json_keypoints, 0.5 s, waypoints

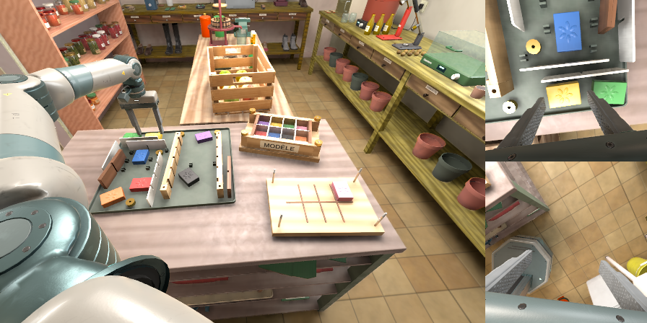R 432 -378 1032, 0 0 -100, 0 -100 0, 128. L 501 774 888, -1 0 -100, -65 76 1, 80. Base. Head 34 45. Camera 121 47 1427, 59 40 -71, 56 -83 0
{"right": {"points": [432.1, -377.7, 1151.5, 431.9, -303.8, 1031.5, 431.8, -451.8, 1031.5]}, "left": {"points": [502.6, 773.5, 1007.9, 469.1, 811.6, 888.2, 533.7, 735.6, 887.5]}, "base": [0.0, 0.0, 0.000], "head": [0.599, 0.780]}

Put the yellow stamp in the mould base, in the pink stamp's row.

{"right": {"points": [432.1, -377.6, 1151.6, 432.0, -303.5, 1031.6, 431.9, -451.5, 1031.5]}, "left": {"points": [502.0, 770.1, 979.0, 469.0, 807.3, 858.9, 533.6, 731.3, 859.1]}, "base": [-0.2, 0.1, 0.000]}
